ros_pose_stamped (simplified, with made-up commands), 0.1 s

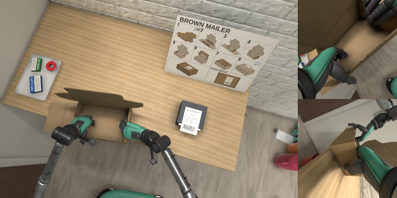R 623 47 883, 54 27 -80, -20 96 18, 4, tips 14 39 123, 22 58 123, 4 58 124, -13 58 121, -27 60 109. L 561 232 882, -30 5 -95, -94 14 30, 82, tips 15 5 124, 21 -91 126, 4 -94 125, -12 -96 122, -27 -93 108. Base. Camera 504 -62 1874, 25 4 -97, 15 -99 0
right_pose: {position: {x: 0.6228, y: 0.0472, z: 0.8832}, orientation: {x: -0.070, y: 0.946, z: 0.119, w: 0.294}}
right_gripper: {position: 0.0036}
right_thumb: {thumb_x: 0.0141, thumb_y: 0.0395, thumb_z: 0.1234}
right_index: {index_x: 0.0219, index_y: 0.0584, index_z: 0.1235}
right_middle: {middle_x: 0.0039, middle_y: 0.0578, middle_z: 0.1239}
right_ring: {ring_x: -0.0126, ring_y: 0.0585, ring_z: 0.1207}
right_little: {little_x: -0.0274, little_y: 0.0603, little_z: 0.1092}
left_pose: {position: {x: 0.5612, y: 0.2323, z: 0.8815}, orientation: {x: 0.645, y: -0.749, z: -0.116, w: 0.098}}
left_gripper: {position: 0.0818}
left_thumb: {thumb_x: 0.0153, thumb_y: 0.0045, thumb_z: 0.1239}
left_index: {index_x: 0.0209, index_y: -0.0905, index_z: 0.1260}
left_middle: {middle_x: 0.0041, middle_y: -0.0940, middle_z: 0.1249}
left_ring: {ring_x: -0.0123, ring_y: -0.0959, ring_z: 0.1218}
left_little: {little_x: -0.0271, little_y: -0.0933, little_z: 0.1076}
base: {forward: 0.0000, left: 0.0000, turn_left: 0.000}

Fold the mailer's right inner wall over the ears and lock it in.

right_pose: {position: {x: 0.6248, y: 0.0476, z: 0.8809}, orientation: {x: -0.070, y: 0.946, z: 0.119, w: 0.294}}
right_gripper: {position: 0.0000}
right_thumb: {thumb_x: 0.0209, thumb_y: 0.0794, thumb_z: 0.0994}
right_index: {index_x: 0.0204, index_y: 0.0424, index_z: 0.1169}
right_middle: {middle_x: 0.0044, middle_y: 0.0498, middle_z: 0.1206}
right_ring: {ring_x: -0.0116, ring_y: 0.0545, ring_z: 0.1197}
right_little: {little_x: -0.0267, little_y: 0.0589, little_z: 0.1087}
left_pose: {position: {x: 0.5633, y: 0.2326, z: 0.8802}, orientation: {x: 0.645, y: -0.749, z: -0.116, w: 0.098}}
left_gripper: {position: 0.0868}
left_thumb: {thumb_x: 0.0159, thumb_y: 0.0048, thumb_z: 0.1240}
left_index: {index_x: 0.0210, index_y: -0.0968, index_z: 0.1250}
left_middle: {middle_x: 0.0041, middle_y: -0.0960, middle_z: 0.1248}
left_ring: {ring_x: -0.0123, ring_y: -0.0962, ring_z: 0.1218}
left_little: {little_x: -0.0278, little_y: -0.0968, little_z: 0.1059}
base: {forward: -0.0002, left: 0.0000, turn_left: 0.000}
